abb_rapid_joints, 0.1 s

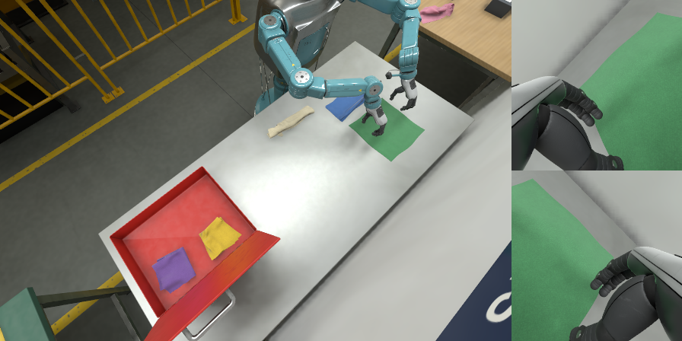R joints 96 20 -85 73 59 -72 55, 665 -100 68, -11 -1 -99, 99 2 -11, 55, tips 15 12 125, 21 81 126, 4 82 125. L joints 100 21 -92 75 62 -69 60, 662 103 68, -10 -1 -99, -99 -1 10, 54, tips 15 -12 124, 21 -81 125, 4 -82 125. Torso joints 207. Base. Camera 839 -872 1039, -32 21 -92, 63 78 -4
T_ROB_R: MoveAbsJ [96.2,20.4,-85.4,72.9,58.6,-71.8,54.9], vmax, fine, tool0;
T_ROB_R: g_MoveTo 54.8;
T_ROB_R: Set_thumb [15.2,11.8,124.5];
T_ROB_R: Set_index [21.5,81.3,125.6];
T_ROB_R: Set_middle [4.1,81.9,125.3];
T_ROB_L: MoveAbsJ [100.0,21.3,-91.7,74.6,62.0,-69.3,59.9], vmax, fine, tool0;
T_ROB_L: g_MoveTo 54.4;
T_ROB_L: Set_thumb [15.1,-12.1,124.2];
T_ROB_L: Set_index [20.9,-81.5,125.3];
T_ROB_L: Set_middle [4.5,-81.6,125.3];
Set_torso [207.3];
Set_base [0.0,0.0,0.0];

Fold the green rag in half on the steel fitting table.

T_ROB_R: MoveAbsJ [95.0,17.3,-86.0,65.6,55.7,-66.1,53.1], vmax, fine, tool0;
T_ROB_R: g_MoveTo 54.7;
T_ROB_R: Set_thumb [15.3,11.5,124.5];
T_ROB_R: Set_index [21.4,81.5,125.6];
T_ROB_R: Set_middle [4.1,82.0,125.3];
T_ROB_L: MoveAbsJ [98.9,18.6,-93.3,67.7,59.8,-63.8,58.6], vmax, fine, tool0;
T_ROB_L: Set_thumb [15.2,-11.9,124.2];
T_ROB_L: Set_index [20.8,-81.1,125.2];
T_ROB_L: Set_middle [4.5,-81.0,125.2];
Set_torso [208.3];
Set_base [0.1,-0.1,0.0];
